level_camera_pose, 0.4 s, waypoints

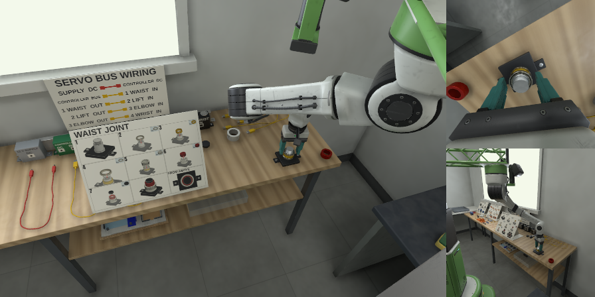R 312 844 804, 0 100 -1, -100 0 -3, 60. Base. Camera 895, 3 72 69, 100 -4 0
R578711451500600499400500497060 B500500500

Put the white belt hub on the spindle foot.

R574704453500600499400500497075
